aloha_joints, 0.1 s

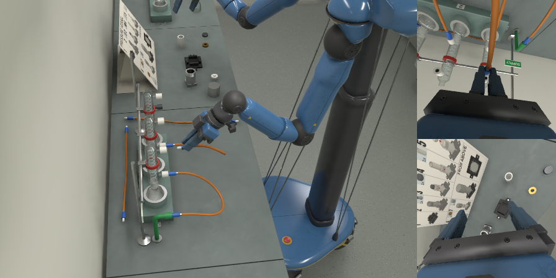R joints 52 36 83 13 -101 -170, 492 -666 1083, 36 -10 -93, -80 -54 -25, 94. L joints 9 7 127 5 -92 -6, 562 274 1109, 67 2 -74, -2 100 0, 13. Torso joints 772. Base. Camera 643 1377 2213, -10 -71 -70, -99 12 1
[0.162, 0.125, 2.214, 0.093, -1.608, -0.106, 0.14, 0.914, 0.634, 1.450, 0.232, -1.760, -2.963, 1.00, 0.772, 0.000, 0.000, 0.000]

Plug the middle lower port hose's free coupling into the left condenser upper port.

[0.164, 0.140, 2.200, 0.101, -1.610, -0.112, 0.00, 0.914, 0.634, 1.450, 0.232, -1.760, -2.963, 1.00, 0.772, 0.000, 0.000, 0.000]
